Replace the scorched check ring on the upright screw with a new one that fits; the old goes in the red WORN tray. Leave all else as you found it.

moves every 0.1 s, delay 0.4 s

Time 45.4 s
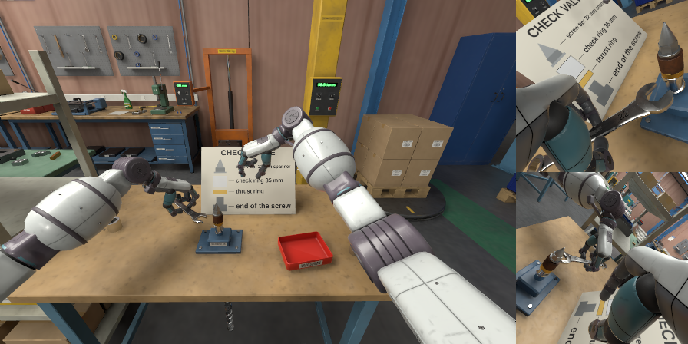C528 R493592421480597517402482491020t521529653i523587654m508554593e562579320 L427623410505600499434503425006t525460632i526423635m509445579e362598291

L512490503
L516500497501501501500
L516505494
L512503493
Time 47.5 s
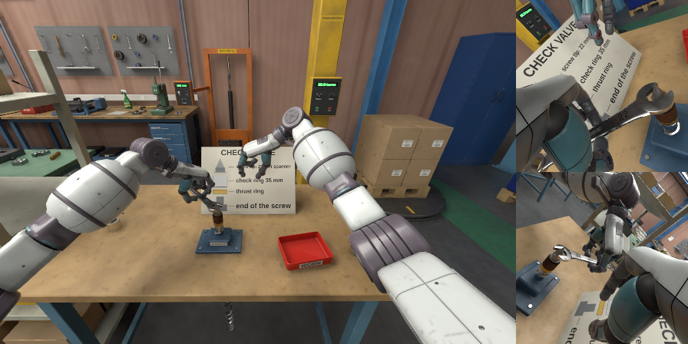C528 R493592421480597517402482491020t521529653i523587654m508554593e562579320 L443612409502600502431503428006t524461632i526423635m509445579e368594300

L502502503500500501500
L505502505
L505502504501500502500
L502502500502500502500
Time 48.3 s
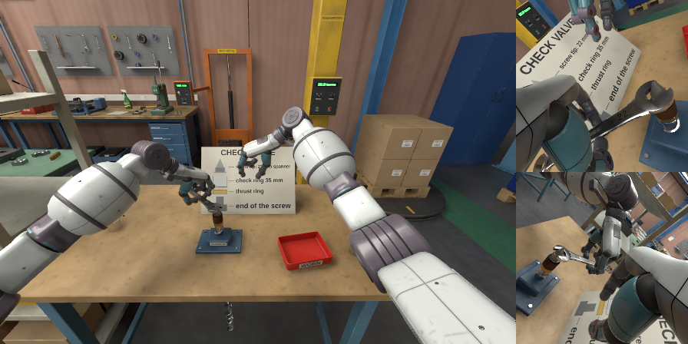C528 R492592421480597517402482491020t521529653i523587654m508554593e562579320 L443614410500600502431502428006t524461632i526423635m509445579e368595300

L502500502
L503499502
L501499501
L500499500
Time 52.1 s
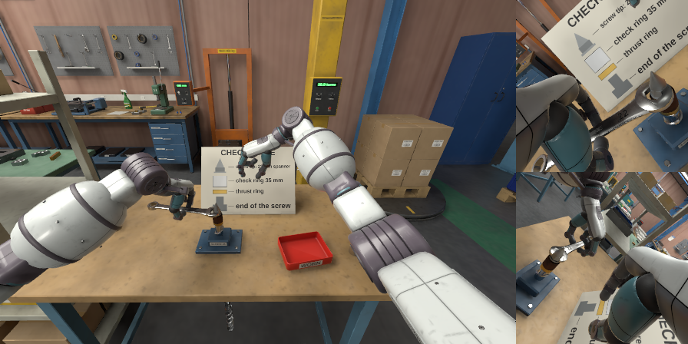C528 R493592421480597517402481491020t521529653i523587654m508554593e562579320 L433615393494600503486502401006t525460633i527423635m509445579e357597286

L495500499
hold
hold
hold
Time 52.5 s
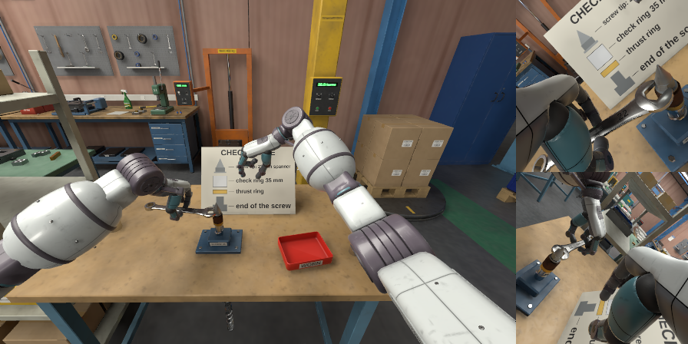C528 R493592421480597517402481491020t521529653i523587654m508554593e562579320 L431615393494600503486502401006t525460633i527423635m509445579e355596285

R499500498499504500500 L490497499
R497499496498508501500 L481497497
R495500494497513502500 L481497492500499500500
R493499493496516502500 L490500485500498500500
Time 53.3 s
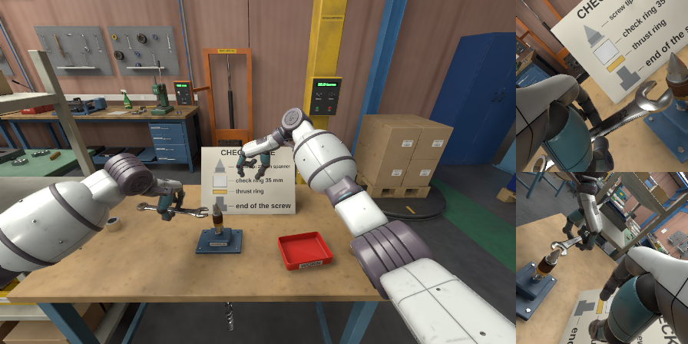C528 R492592420481597516402480502020t521529653i523587654m508554593e564583318 L424615392495600503487502401006t525460633i527423635m509445579e351593280

R491499491496519501500 L515527456499493500500
R491500491496519501500 L514525459499494500500e495505484
R492500492496519502500 L512521465499495500500e496504488
R493500493496519502500 L509517472499496500500e498504491
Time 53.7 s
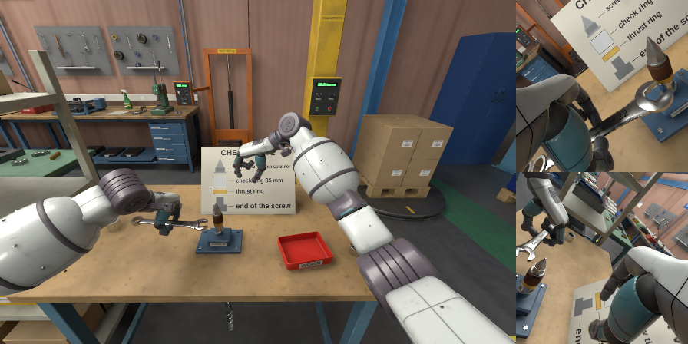C528 R489592417483598514407479529020t521529653i523587654m508554593e567592314 L426621379495600503494503400006t525460633i527423635m509445579e347593273

R493500492496519501500e510501497 L507513480499497500500e500505494
R492500492496519500500e513496499 L505508487
R493500492496519500500e506498499 L502504493500499500500
R491502492496519501500 L501501497499499500500
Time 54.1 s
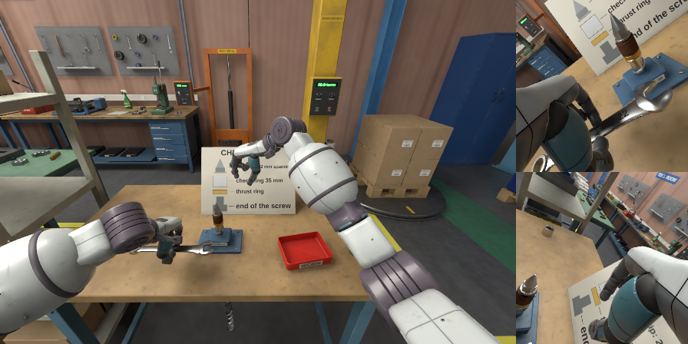C528 R485592414485598513418480554020t521529653i523587654m508554593e568597312 L432631362494600503503503400006t525460633i527423635m509445579e344595265

R491500492496519501500
R491502492496519501500
R492501492496520500500
R492500492497520500500
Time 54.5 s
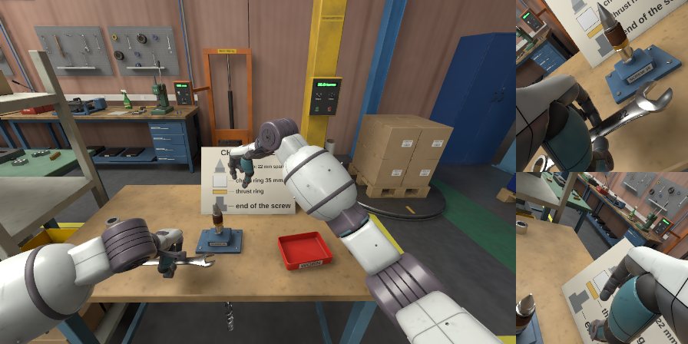C528 R482592410487599511436484575020t521529653i523587654m508554593e571598311 L434635356494600502506503400006t525460633i527423635m509445579e344597263

R492500492497519499500 Lt502492497
R492502492497519499500
R492501492497519499500e488495505
R492502492497520499500e496485508 L500500500
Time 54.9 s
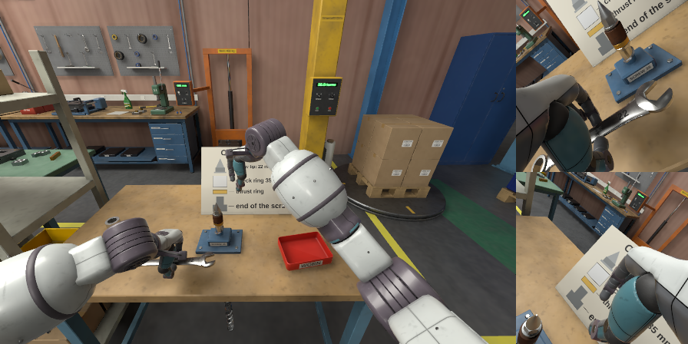C528 R479593407488599509460487591020t521529653i523587654m508554593e567600310 L434635356494600502507502400006t525460633i527423635m509445579e344597263

R491501492497520499500e502475512
R492500492497519499500e503470513
R492502492496519499500e501470513
R492501492497519499500e497468513
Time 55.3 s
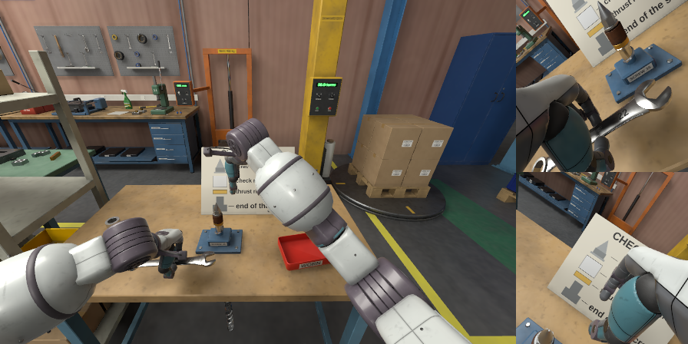C528 R476593404490599507486491599020t521529653i523587654m508554593e561601311 L434635356494600502506502400006t526461633i527423635m509445579e344597263

R491501492497519500500e494467513 L500499500
R491500492497519500500e492467512
R492501492497520499500e489467511
R492501492497520499500e486467510
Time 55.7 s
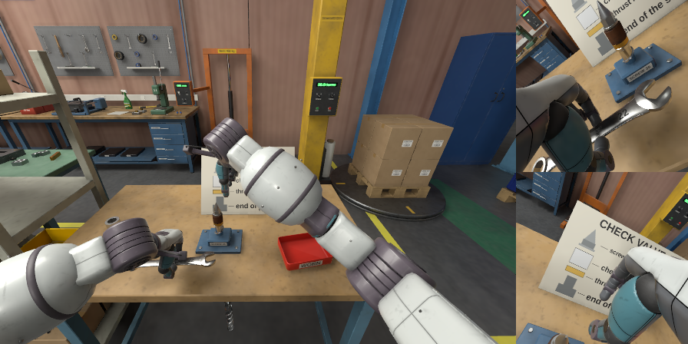C528 R473594401493600506514495599020t521529653i523587654m508554593e562590316 L434635356494600502506502400006t526461633i527423635m509445579e344597263

R492501492497519499500e484467509
R491501492497519499500e482468508
R491501492497519498500e481468506
R492501492498519498500e477469506
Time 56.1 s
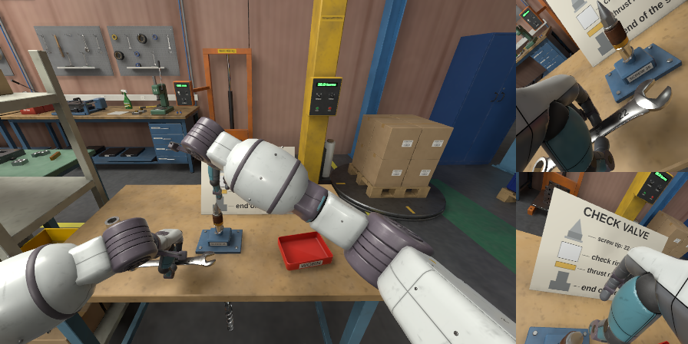C528 R469594397495600504541498591020t521529653i523587654m508554593e559577320 L434635356494600502506502400006t526461633i527423635m509445579e344597263

R492501492498519498500e478469504
R493502493498518499500e481467503
R494500494498515499500e483466502
R495500495498512499500e485471501
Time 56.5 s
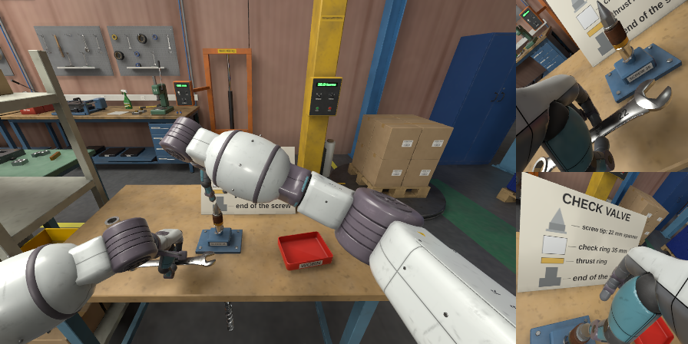C528 R466595394497600502564500577020t521529653i523587654m508554593e552565324 L434635356494600502506502400006t526461633i527423635m509445579e344597263

R496500496499509499500e488480500
R498500498499506499500e493487499
hold
hold
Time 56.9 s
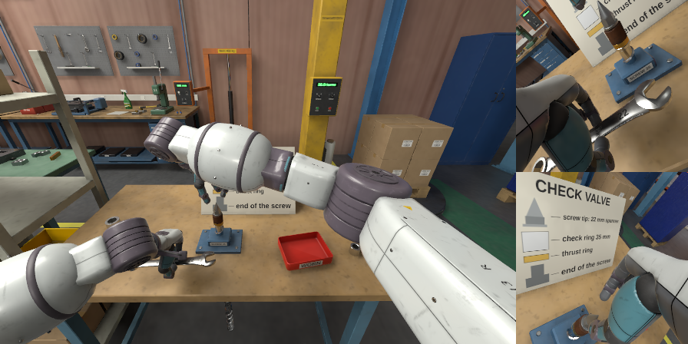C528 R464596391499600501581500558020t521529653i523587654m508554593e545552325 L434635356494600502506502400006t526461633i527423635m509445579e344597263

hold
R503509500e504497500
R505518500e506494500
R505525500e505493500
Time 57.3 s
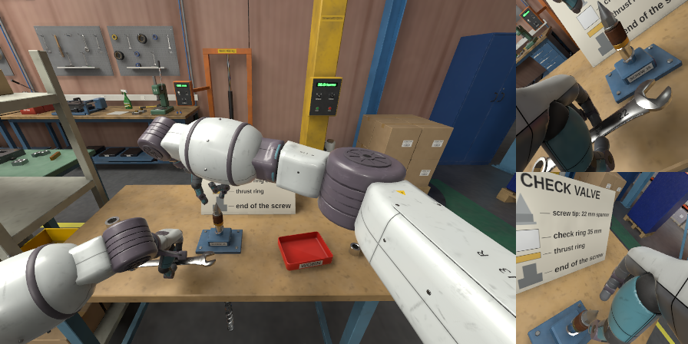C528 R463596390500600500586500550020t521529653i523587654m508554593e541546325 L434635356494600502506502400006t526461633i527423635m509445579e344597263

R502525500500500501500e503494500
R500522500e501500500
R500515500e501504500
R500507500
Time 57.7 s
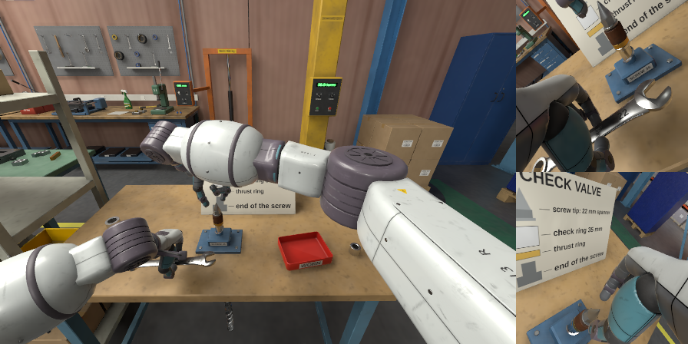C528 R464598390500600500586500551020t521529653i523587654m508554593e542545325 L434635356494600502506502400006t526461633i527423635m509445579e344597263

hold
hold
Rt500505500i500498500
Rt500506500i500495501
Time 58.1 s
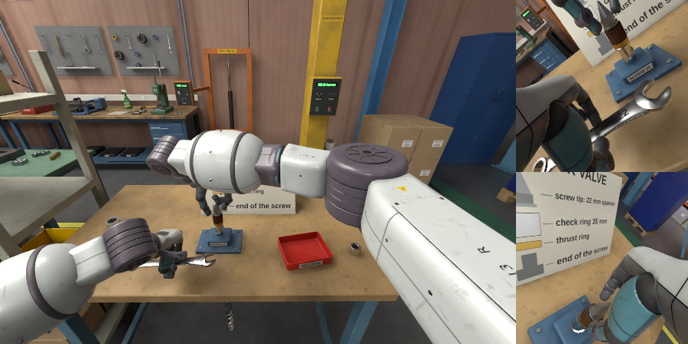C528 R464608390500600500586500550020t521529653i523587654m508554593e542544325 L434635356494600502506502400006t526461633i527423635m509445579e344597263

Rt500506500i501491501
Rt500505500i500495500
Rt500504500i501495500
Rt500500499
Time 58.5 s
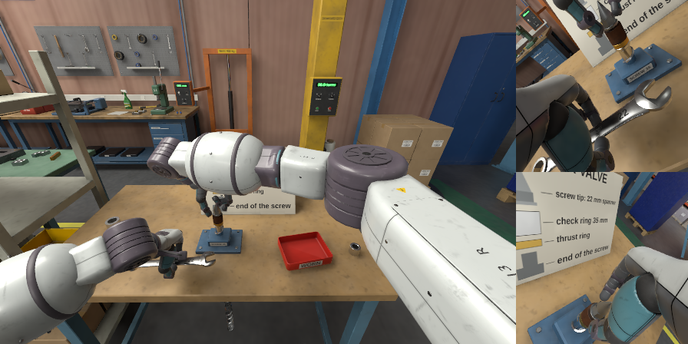C528 R464609391500600500586501551017t521532653i523586655m508554593e543545325 L434635356494600502506502400006t526461633i527423635m509445579e344597263

Rt500504498i501492498m500500499
Ri501492498m500500497
Rt500505499i501492498
Rt500506499m500500497
Rt501507499i501492498m500500497
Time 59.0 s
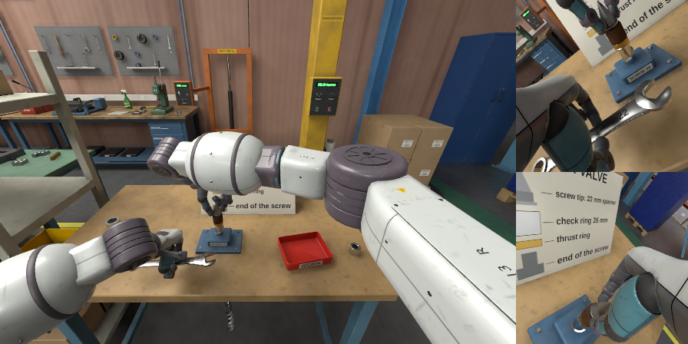C528 R464609391500600500586501550008t522537653i524579656m508554593e543545325 L434635356494600502506502400006t526461633i527423635m509445579e344597263

Ri501491498m500500497
Rt501508498i502489497m500500497
R499500500500496500500t501509498i502488497m500500497
R499500499500488500500t501510497i502487496m500500497
R500500500500475500500t501511497i502486496m500500497
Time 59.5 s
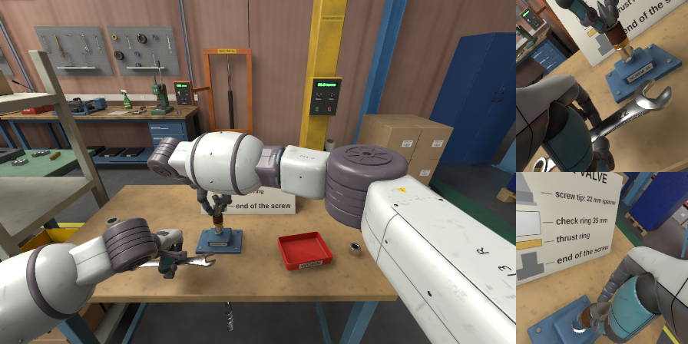C528 R464609391500600500586501550006t522539653i524577655m508554588e543545325 L434635356494600502506502400006t526461633i527423635m509445579e344597263

R500500500501460500500t501511497m500500497e541490500
R500500500501450501500t501510498i502487496m500500497e552487498
R500499499500446501500t502509498i502488496m500501497
R500499499500445502500t502508498i502489497e559498492
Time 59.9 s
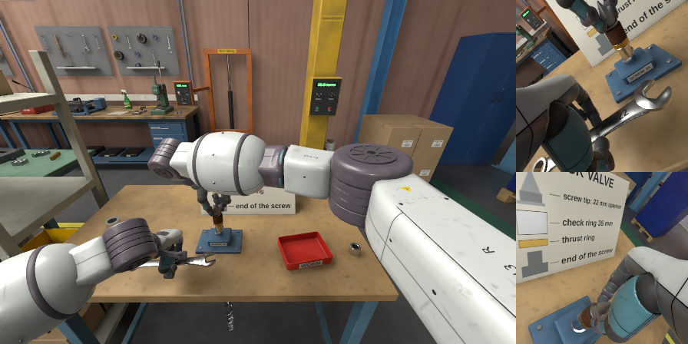C528 R464609390500600500580500560005t522540652i524577655m508554584e544544325 L434635356494600502506502400006t526461633i527423635m509445579e344597263

R500499499500445502500t501507498i502489497m500501498
R500499499500447502500i502490497e547504490 L500499500500500501500
R500499499500451502500i501490497e535492491
R499499499500455502500e522473492
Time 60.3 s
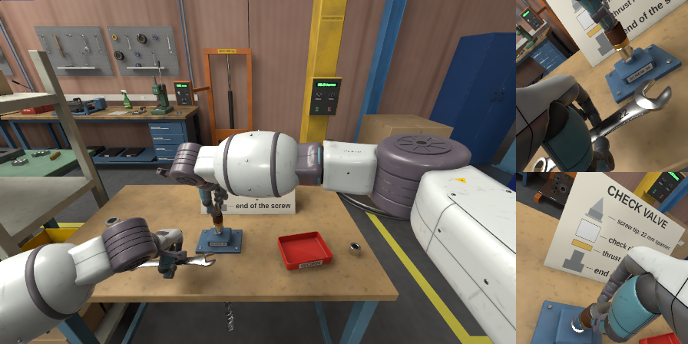C528 R464609391502600500524500597006t521540653i524577655m509555580e562540324 L434635356494600502506502400006t526461633i527423635m509445579e344597263

R499499499499461502500i501488497e510468494
R500498500499466502500t501508498i502487496e506487497
R500499500499469502500t502509498
R500499500499469502500t502509498i502488497
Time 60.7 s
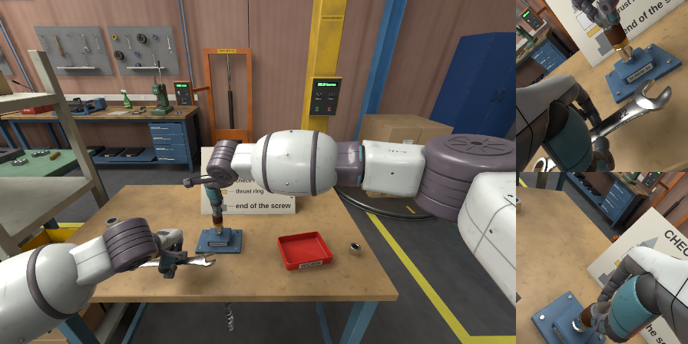C528 R464609390502600500454500589006t521540652i523577655m509556579e579539321 L434635356494600502506502400006t526461633i527423635m509445579e344597263

R500499500500468501500e498533503
R500499500500467501500 Lt500491497
R500499500500466500500t501508498i501490497
R500499500500463500500t501506499i501492498e475529506
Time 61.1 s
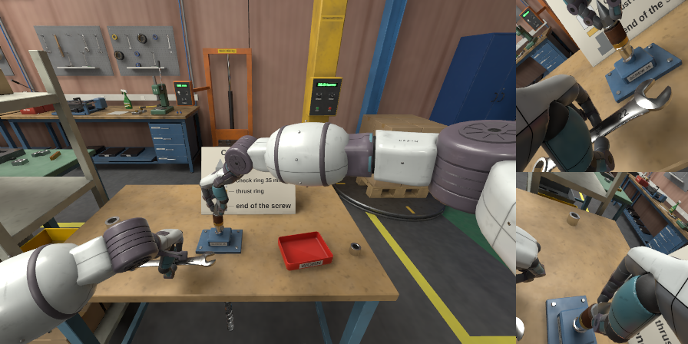C528 R464609390501600500418500557006t521539653i524576655m509556579e583533319 L434635356494600502506502400006t526461633i527423635m509445579e344597263

R500499500500459500500t501505499i501493498
R500499500500455499500t501504499i501494498m500500501e450514509
R500500500500452499500t500503499i501495498m500499503
R500500500500449499500t500502499i501496499m500499505e426498507
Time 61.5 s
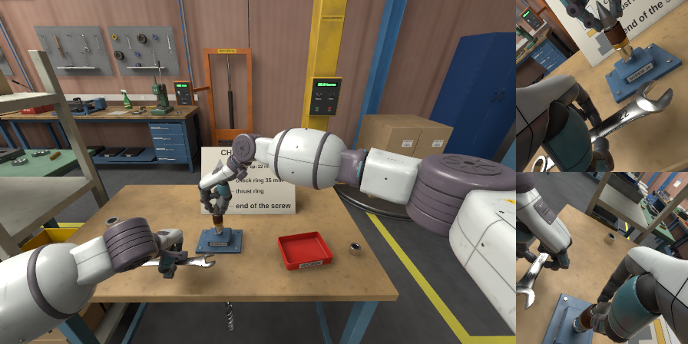C528 R464609390500600500401500513006t522539653i523576655m509556579e580547321 L434635356493600502506502400006t525461633i527423635m509445579e344598264

R500501500500448498500t499505499i501493499
R499500500501453498500t499509498i501489497m500500501
R499501500501465497500t500512497i502485496m500500498
R500501500501479497500t499510497i502489496m500501497 L500499500500500499500
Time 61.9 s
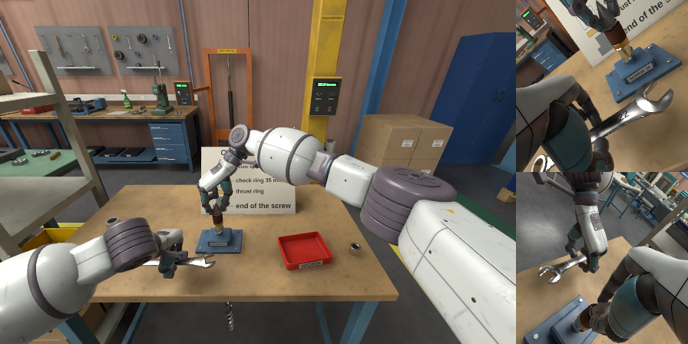C528 R464609390498600500413498451007t523538653i524577655m509555581e563554324 L434635356493600502506502400006t525461633i527423635m509445579e344598264

R501500500501490497500t499509498i502491498m500501497
Rt498508498i501493498
Rt499509498i501492498m500500498
Rt500508498i501493498
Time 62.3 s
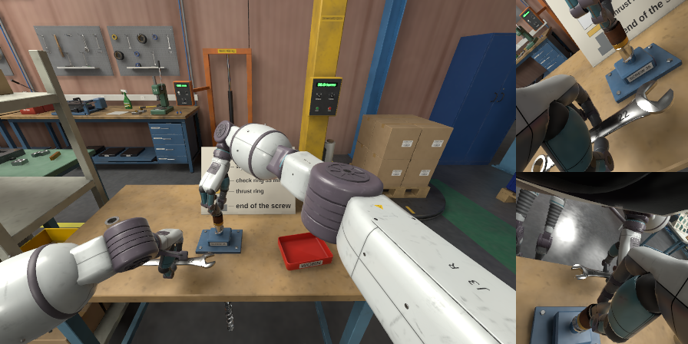C528 R464608390497600499454498411006t523538653i524575655m509555582e534552324 L434635356493600502506502400006t525461633i527423635m509445579e345598264

Rt500504499i501496499
Rt500501500i500499500m500500501
Rt500499500i500501500
hold
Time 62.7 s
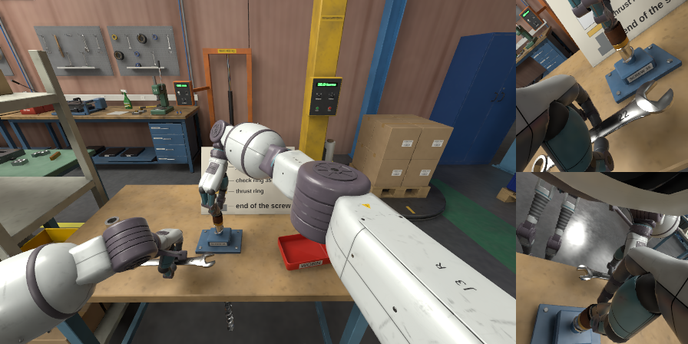C528 R464608390499600500458499409007t522538653i524576655m509556579e528551323 L434635356494600502506502400006t525461633i527423635m509445579e344597263

Rt500499500
Rt500499500i500501500
Rt500495500i499504500
Rt500495500i499507499m500500502
Rt500497500i499505499m500496506
R500500500m500499508 Lt501490496i501509496
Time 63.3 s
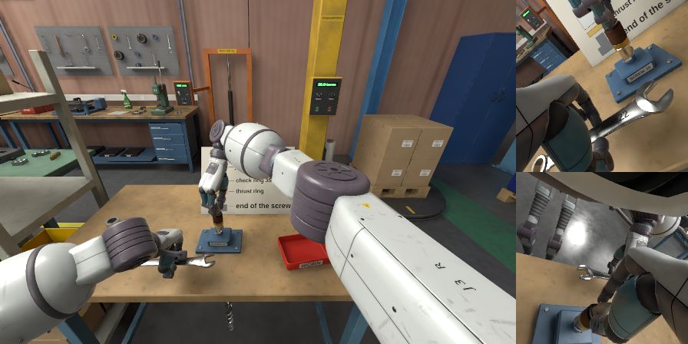C528 R464608390499600500458500409009t522536653i524578655m509556580e528551323 L434635356494600502506502400006t525461633i527423635m509445579e344597263

R500500500500504500500t500501500m500500508
R500500500500511500500m500500503e519499504
R501500500500523500500i500499500m500500503
R501499500500537500500m500500503
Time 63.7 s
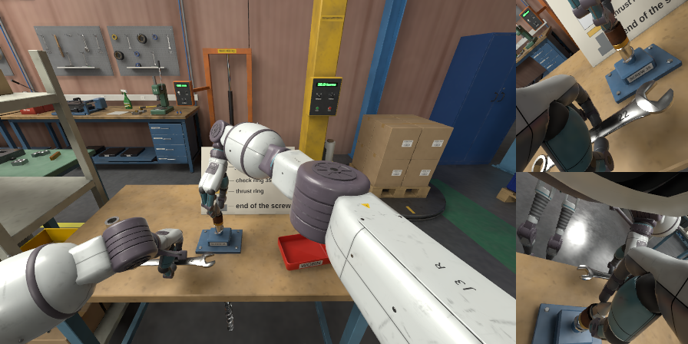C528 R464608390499600500458500409016t522532653i523584654m509553584e528551323 L434635356494600502506502400006t525461633i527423635m509445579e344597263

R502499500499548501500e580509502 L501500499
R501497500499552502500m500501502
R501498499500551502500e574498493
R499498498500547502500e562486491
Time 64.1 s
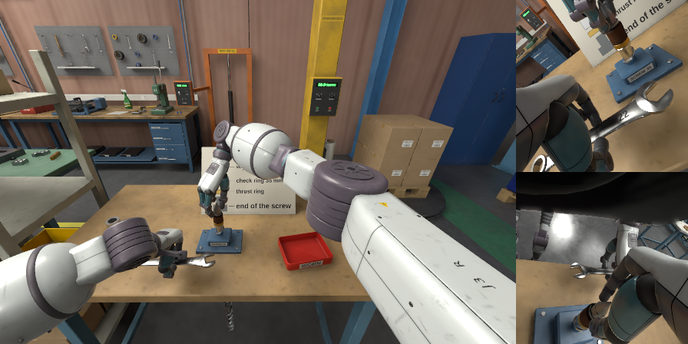C528 R464609391501600501439501420015t522533653i523584654m509553590e536551325 L434635356494600502506502400006t524461633i526423635m509445579e345597263

R499498498500543503500e550476491
R499500498500540503500
R500500499501537502500
R500500499501533501500e517464494
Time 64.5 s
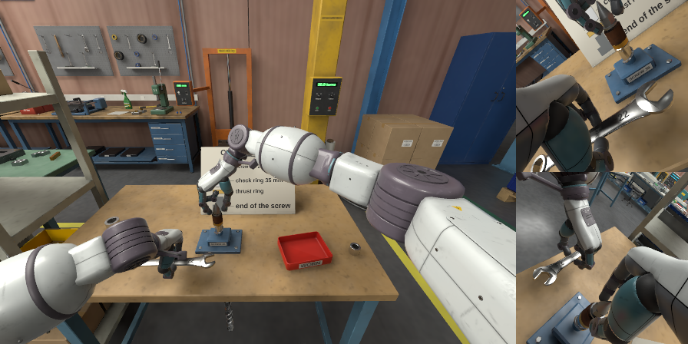C528 R464609391502600500402502479015t522533653i523583654m509554593e565553324 L434635356494600502506502400006t524461633i526423635m509445579e344597263

R500499499500531501500
R500500499500530501500e501458495
R500500500501530501500e497466496
R500500500501530500500e496486499
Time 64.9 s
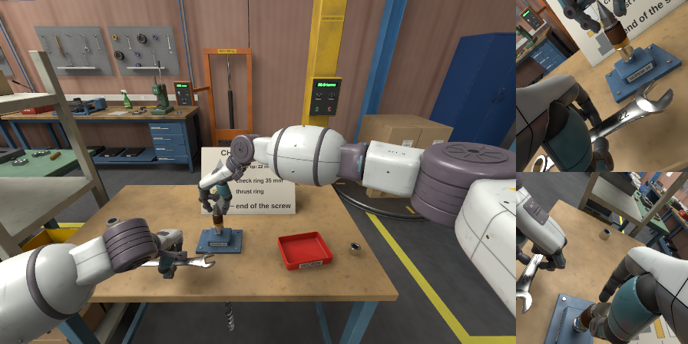C528 R464609391501600500405501533015t522533653i523583654m509554593e580542321 L434635356494600502506502400006t524461633i526423635m509445579e344597263

R500500500500531500500e498509502
R500500500500534500500e498524504
R500500500500540499500e490536507
R500500500500546499500e477530509
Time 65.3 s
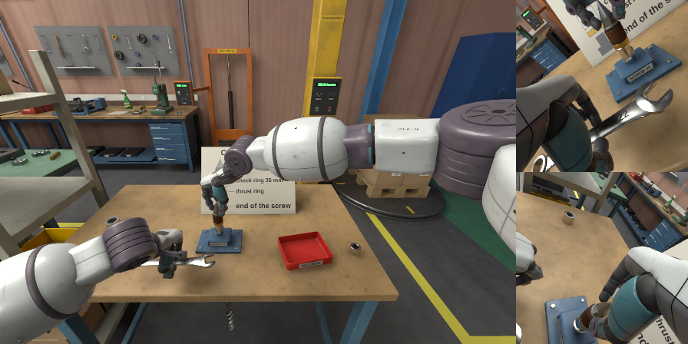C528 R465609391500600499427500569015t522533653i523583654m509554593e581526319 L434635356494600502506502400006t524461633i526423635m509445579e344597263

R499501500500552499500
R499499500501554498500t500502500e452500509
R499500499501543497500t500501500i500501500
R499500500501529497500t500508499i501493499m500500499
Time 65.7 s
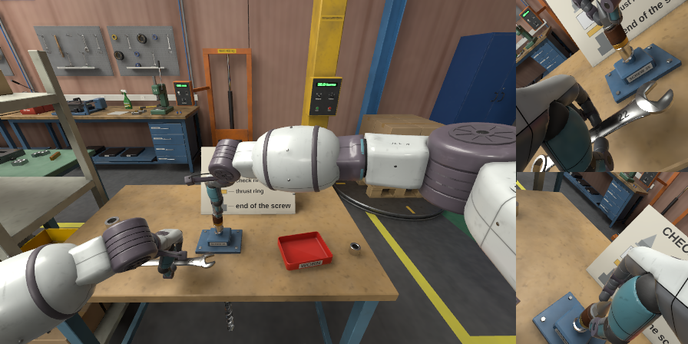C528 R464608390499600498471501596015t522533653i523583654m509554593e580534320 L434635356494600502506502400006t524461633i526423635m509445579e344597263

R501501500500514498500t500501500i500500501m499500500
Ri500501500
R501499500500501499500t500509498i501492498m500500498 Lt502490495
Rt499500500i500498500m500500501
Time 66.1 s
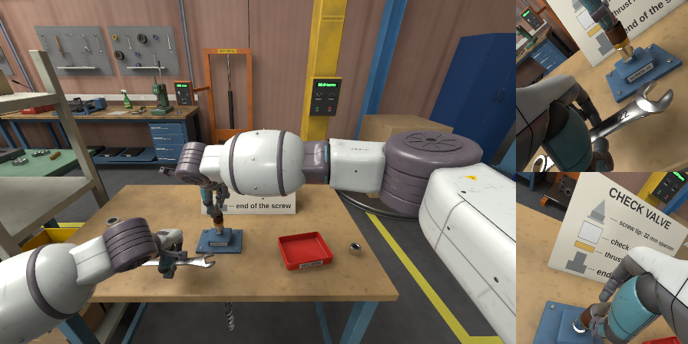C528 R465608391498600500530501595014t522534653i523584654m509554593e565538324 L434635356494600502506502400006t524461633i526423635m509445579e344597263

Rt500498500i500498501m500500501
R500500500t500504499i500498499m500500501
Rt501518495i502484495m500500497
Rt503529490i504474490m500499496
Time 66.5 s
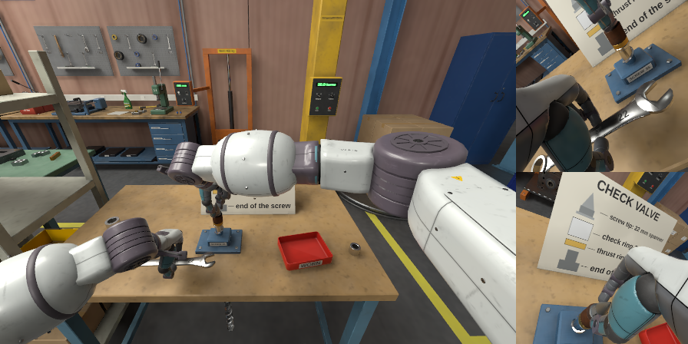C528 R464609391499600500542500591007t522538653i524578654m508554591e561539324 L434635356494600502506502400006t525461633i526423635m509445579e344597263

Rt503531489i505472489m500500496
R500500500500499500500t503530489i505473489m500500496 L500499500
R500500500500492500500m500500496e507496499
R500500500500482500500t503528489i504475490m500500496
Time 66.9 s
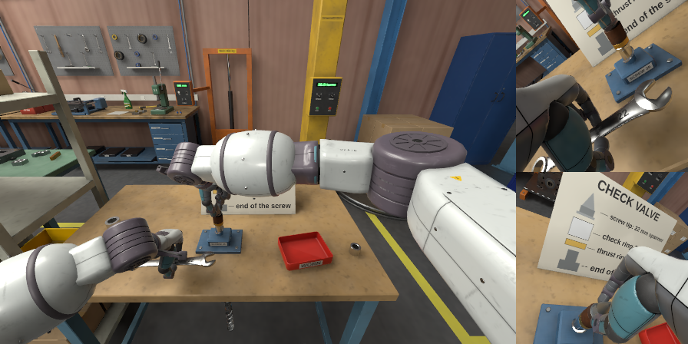C528 R465609391500600500542500591005t522540652i524577654m508554591e561539324 L434635356494600502506502400006t525461633i526423635m509445579e344597263

R501499501500466500500t504526491i503477491m500500496e534497495
R501499501500452501500t504524491i504478492m500500496
R501499501500448501500t505523492i504479493m500500496e546504491
R501499501500452502500t504522492i503481493e537498491
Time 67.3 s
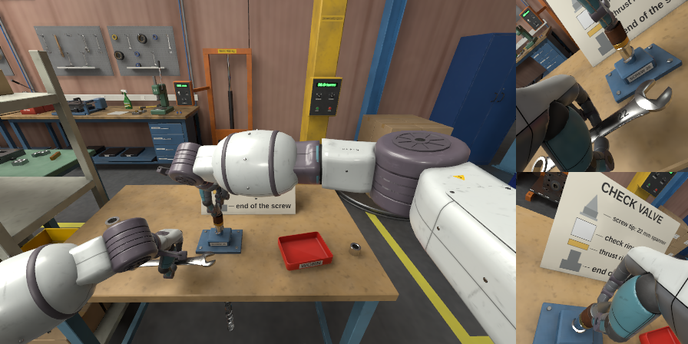C528 R465609391500600500536500593004t520541652i524576654m508554586e562538324 L434635356494600502506502400006t525461633i526423635m509445579e344597263

R500499501501457502500t503520493i503481493m500501498
R500499501500462502500t502520494i502482494m500502498e520500494
R500499500500465502500e511491496
R500499501500467502500i503482494e505493498
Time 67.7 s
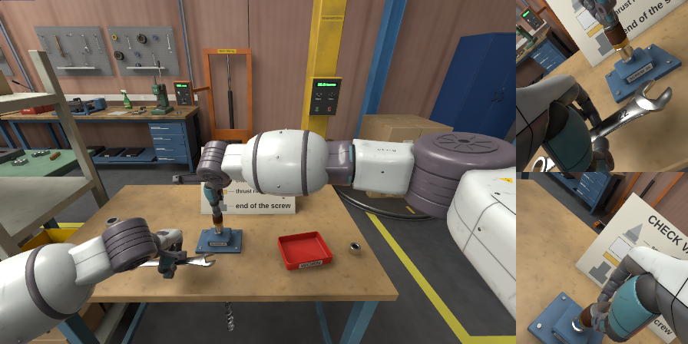C528 R464608391501600500474501597004t522541652i524577654m508554581e575538322 L434635356494600502506502400006t525461633i526423635m509445579e344597263

R499499501500467501500
R499499501500468501500t503519494i503483494
R499499501500468501500t502518494e494531503
R500499501499467501500t502517494i502485495
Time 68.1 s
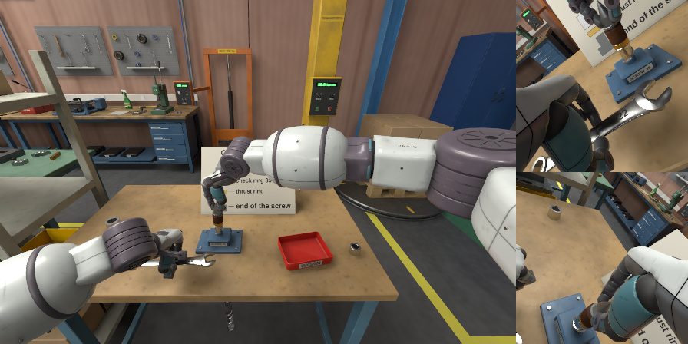C528 R465609391501600500429500570005t521540653i524577654m508556578e583536320 L434635356494600502506502400006t525461633i526423635m509445579e344597263

R499499501499463501500
R499499501500461501500t502518494i503483494e469525507
R499499501500458500500t501520493i503481493
R499499501500454500500t501522493i503479493
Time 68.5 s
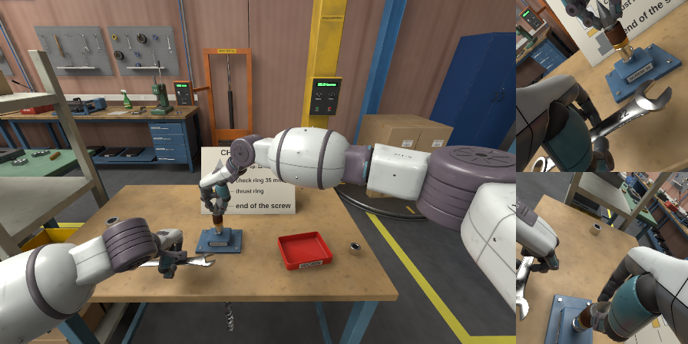C528 R464609391500600501405500532005t522540653i524577654m508556578e583543320 L434635356494600502506502400006t525461633i526423635m509445579e344597263

R498499500500451500500t501522492e432503509
R498500500500449499500i504478492
R498500500501448498500t501518494i503482494
R498500500500457498500t500507498i501492498
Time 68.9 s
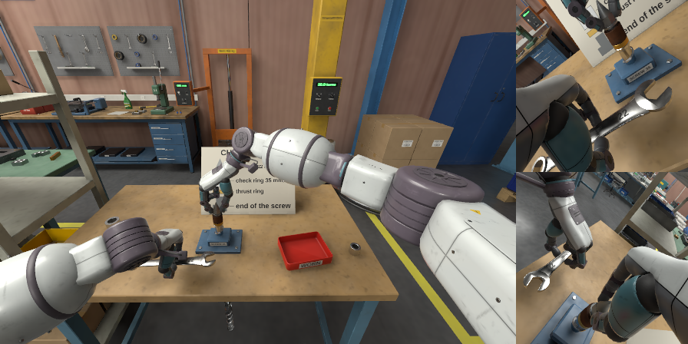C528 R464609391500600500403500477005t523541652i524577654m508556578e571553323 L434635356494600502506502400006t525461633i526423635m509445579e344597263

R498500499500470498500t500499500i500499500
R499500499500484498500i500501500
R500500500500493498500t499500500
Rt499500500i500501500
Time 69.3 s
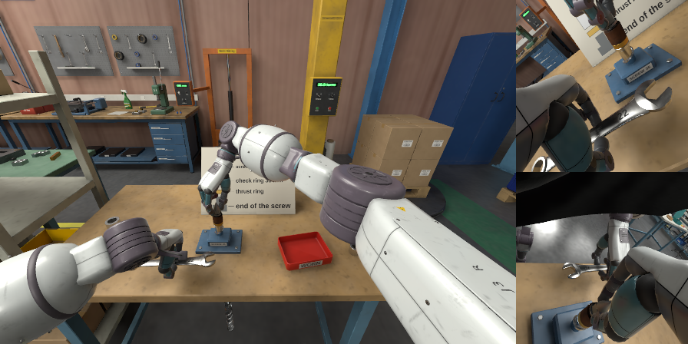C528 R464609391498600501441499420005t523541652i524578654m508556578e543554325 L434635356494600502506502400006t525461633i526423635m509445579e344598263

Rt499498500i500502500
Rt499497500i499503500
hold
Rt500497500i500501500m500499503
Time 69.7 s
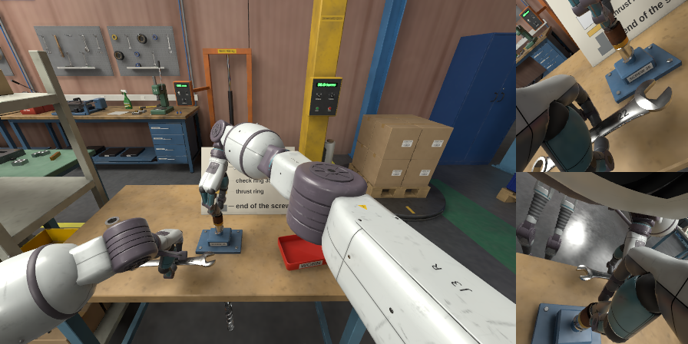C528 R464608391499600500458499409008t524539653i523580655m508556578e527552323 L434635356494600502506502400006t525461633i526423635m509445579e344597263

Rt499497500m500498508
R500500500500506500500m500498509e514499502
R500500500500515500500m500500506
R502500500500529500500i499501500m500502504
